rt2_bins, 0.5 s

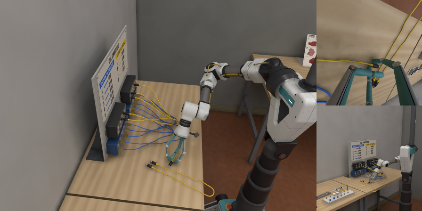R 493 -74 8, 28 42 -87, 49 72 50, 35, tips 0 41 169, 14 8 200, -14 8 199. Base. Camera 662 789 1052, -7 -79 -61, -100 7 3

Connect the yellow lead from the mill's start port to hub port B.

0 128 128 128 128 128 128 211 128 128 128 106 116 120 149 117 121 128 128 128
